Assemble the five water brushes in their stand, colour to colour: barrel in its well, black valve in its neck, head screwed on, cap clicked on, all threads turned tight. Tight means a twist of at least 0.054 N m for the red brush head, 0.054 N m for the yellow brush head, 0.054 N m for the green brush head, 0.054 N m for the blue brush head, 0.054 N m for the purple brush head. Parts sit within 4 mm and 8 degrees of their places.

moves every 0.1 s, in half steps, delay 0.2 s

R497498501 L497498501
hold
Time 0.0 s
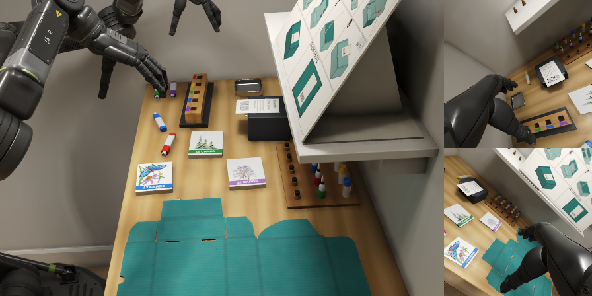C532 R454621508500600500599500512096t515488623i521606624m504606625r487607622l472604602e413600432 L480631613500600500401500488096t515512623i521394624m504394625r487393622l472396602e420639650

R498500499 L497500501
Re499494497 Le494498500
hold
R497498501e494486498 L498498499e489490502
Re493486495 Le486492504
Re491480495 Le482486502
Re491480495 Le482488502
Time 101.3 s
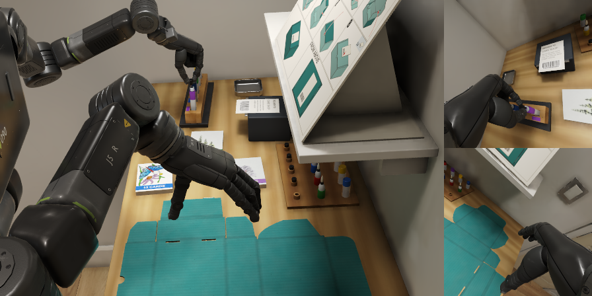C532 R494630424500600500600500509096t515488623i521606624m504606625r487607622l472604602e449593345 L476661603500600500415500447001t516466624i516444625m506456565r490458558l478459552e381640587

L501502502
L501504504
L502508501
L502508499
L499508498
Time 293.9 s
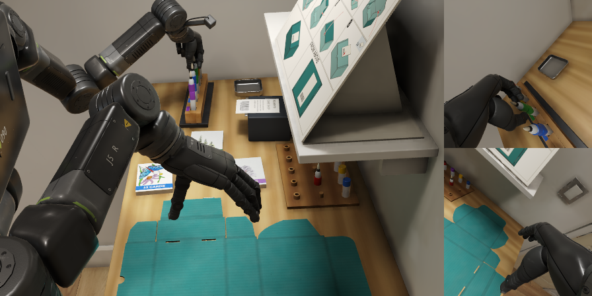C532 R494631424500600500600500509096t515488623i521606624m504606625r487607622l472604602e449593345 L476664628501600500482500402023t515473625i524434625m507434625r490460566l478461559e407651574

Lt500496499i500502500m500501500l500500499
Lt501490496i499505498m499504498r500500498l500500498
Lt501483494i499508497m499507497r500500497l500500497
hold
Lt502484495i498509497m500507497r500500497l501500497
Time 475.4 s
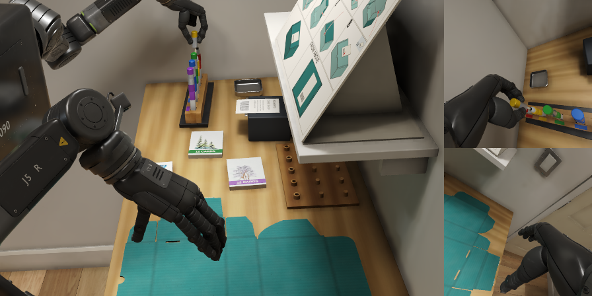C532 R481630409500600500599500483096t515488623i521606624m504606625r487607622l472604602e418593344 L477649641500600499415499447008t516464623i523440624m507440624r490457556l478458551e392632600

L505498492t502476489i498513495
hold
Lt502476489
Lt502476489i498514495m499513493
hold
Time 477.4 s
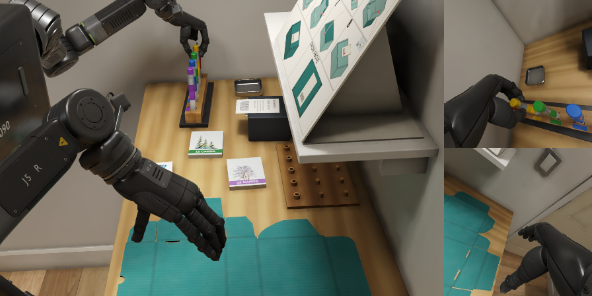C532 R481630409500600500599500483096t515488623i521606624m504606625r487607622l472604602e418593344 L477659640500600500415500447012t516465623i525438624m505439624r490457556l478458551e390637597

Lt500503500i500496500m500496500
Lt500504500i500498500r500501502l500501501
Lt500504501m500499501r500503503l500500503
Lt500504501i499500501m501499501r500502506l500501504
Li499499501r500501504l501502506
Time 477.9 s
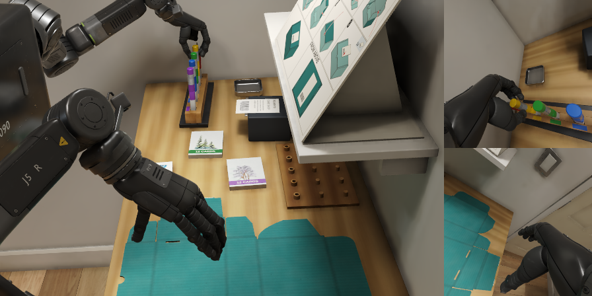C532 R481630409500600500599500483096t515488623i521606624m504606625r487607622l472604602e418593344 L477659640500600500415500447020t516469623i524434625m506434624r490458557l478458551e390637597

Lr500500503
Lr500500502l500501502
Lt500501500r500500502l500500502
Lr500500502
L502494499r500500502
L502480499r500500502
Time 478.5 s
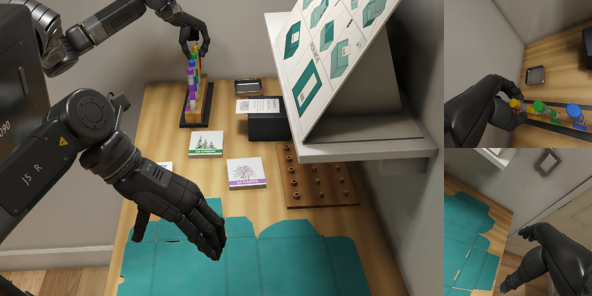C532 R481630409500600500599500483096t515488623i521606624m504606625r487607622l472604602e418593344 L477659640500600500415500447024t515473624i524434625m506434625r490460563l478460558e390637597

L501466497i500501500r500500502l501501501
L501460497t500495499i500503499m500502499r499500500l501500500
L502462496t500498500i500502500m500502500r500500501l501500500
L502466496t500495499i500503499m500502499r500499500
L501472497t500502501i500499501m500499501r500500501
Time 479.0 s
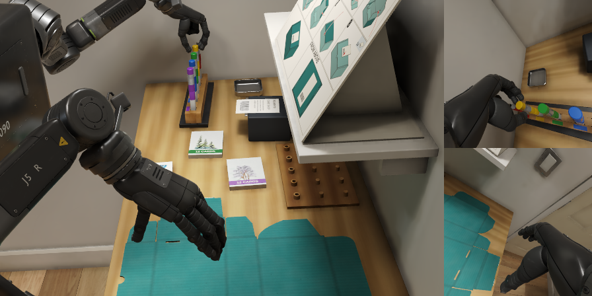C532 R481630409500600500599500483096t515488623i521606624m504606625r487607622l472604602e418593344 L477653640500600500415500447021t515471624i524435625m506435625r490460565l479461559e391635598

Lt500498500i500501500m500501500
L502494499t500503501i500499501m500499501
Lt500500501i500502500m500501500
Lt500499500
Lt500490498i500505499m500504499r500500498l500500499
Lt500498500i500501500m500502500r500499500l500501500
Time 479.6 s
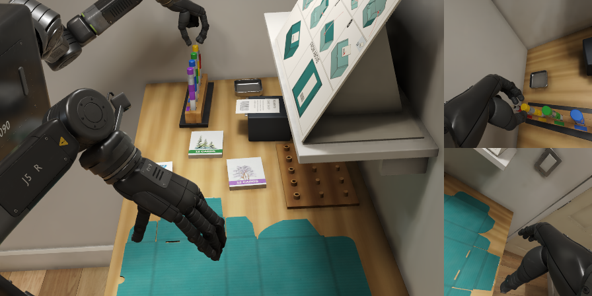C532 R481630409500600500599500483096t515488623i521606624m504606625r487607622l472604602e418593344 L477649640500600500415500447020t515471625i524437626m506436625r490460566l479461559e392633599

Lt500494498i500504499m500503499r500500499
L501498497t500503501i500500501m500499501r500500501l500500501
Lt500499500i500501500m500501500
Lt501489497i499505498m499505498r500500499l500499499
Lt500499500i500502499m500503500r500500501l501500500
Lt499500501i500502500m500503501r500500501
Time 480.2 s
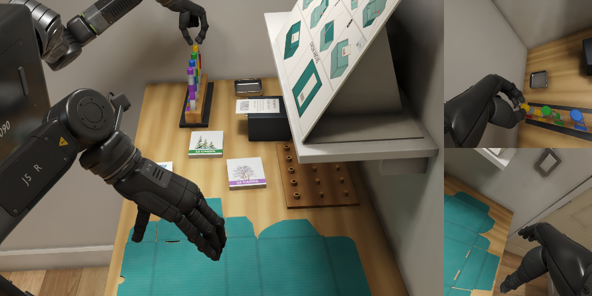C532 R481630409500600500599500483096t515488623i521606624m504606625r487607622l472604602e418593344 L477649640500600500415500447012t515466624i524440626m506438625r490460566l479461560e392633599

Lt499505502i501498501m500500501r500500501l500500501
Lt501493498i500503499m500503498r500500499l500500499
Lt500499500i500502500m500502500r500500499l499500500
L501502497t500495499i499502500m500502500r500500499l500500499
L501508497t499505501i500497501m500498501l500500501
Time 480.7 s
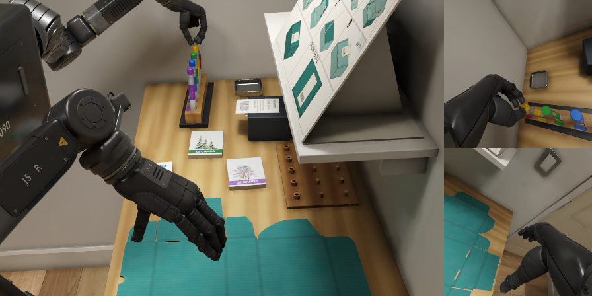C532 R481630409500600500599500483096t515488623i521606624m504606625r487607622l472604602e418593344 L477649640500600500415500447001t516460623i524444624m506443624r490460566l479461559e392633599

L499514498t500499500i499500500m500501500l501500500
L499516498t501491497i499505498m500505498r500500498l501500498
L497520499t502481492i499510496m499508496r500500497
L497528499t502482492r500500497l501500497
L497528499t502486494i499508497m500504498r500500497l501500497
